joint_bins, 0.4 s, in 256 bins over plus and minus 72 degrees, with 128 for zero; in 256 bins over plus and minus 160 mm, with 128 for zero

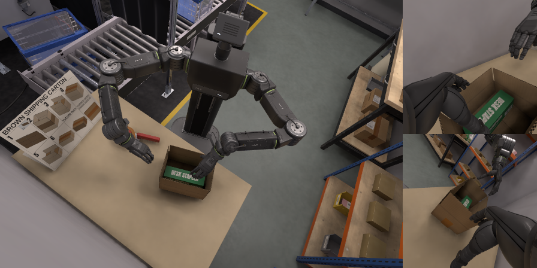R joints 88 55 -87 87 119 -69 -64, 537 -225 1006, 8 0 -100, 2 100 0, 81, tips 13 -11 103, 18 87 105, 4 90 105, -11 90 102, -23 86 86. L joints 96 42 -96 112 68 -52 74, 520 32 1022, -10 -35 -93, -97 23 2, 81, tips 13 11 103, 17 -89 104, 3 -89 105, -10 -90 102, -23 -88 86. Torso joints 722. Base. Camera 898 -32 1972, -50 4 -87, -23 96 18

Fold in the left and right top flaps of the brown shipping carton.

129 118 128 127 126 128 137 253 128 128 128 128 128 128 128 128 128 128 128 128 128 128 128 113 149 139 124 175 147 33 255 128 128 128 128 128 128 128 128 128 128 128 128 128 128 128 128 128 128 128
